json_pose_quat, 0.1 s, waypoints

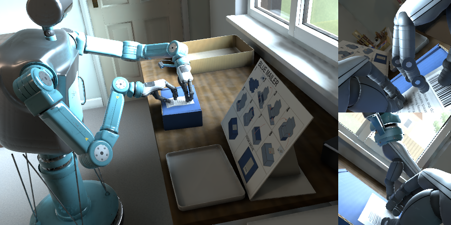R 550 -22 843, 57 15 -81, 82 0 57, 14, tips 15 33 123, 21 62 125, 5 62 125. L 618 -30 837, 5 -26 -96, -16 95 -26, 0, tips 13 -46 122, 18 -52 126, 4 -50 125. Base. Camera 519 -1191 1457, 1 86 -50, 99 -7 -10
{"right": {"position": [0.550, -0.022, 0.843], "rotation": [0.163, 0.655, 0.690, 0.261], "gripper": 0.014, "thumb": [0.015, 0.033, 0.123], "index": [0.021, 0.062, 0.125], "middle": [0.005, 0.062, 0.125]}, "left": {"position": [0.618, -0.030, 0.837], "rotation": [0.012, -0.084, 0.987, -0.133], "gripper": 0.000, "thumb": [0.013, -0.046, 0.122], "index": [0.018, -0.052, 0.126], "middle": [0.004, -0.050, 0.125]}, "base": [0.000, 0.000, 0.000]}

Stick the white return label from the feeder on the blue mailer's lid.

{"right": {"position": [0.554, -0.022, 0.838], "rotation": [0.167, 0.657, 0.687, 0.261], "gripper": 0.016, "thumb": [0.015, 0.031, 0.124], "middle": [0.005, 0.061, 0.125]}, "left": {"position": [0.619, -0.030, 0.832], "rotation": [0.010, -0.084, 0.988, -0.131], "thumb": [0.017, -0.059, 0.117], "index": [0.019, -0.038, 0.120], "middle": [0.005, -0.044, 0.122]}}
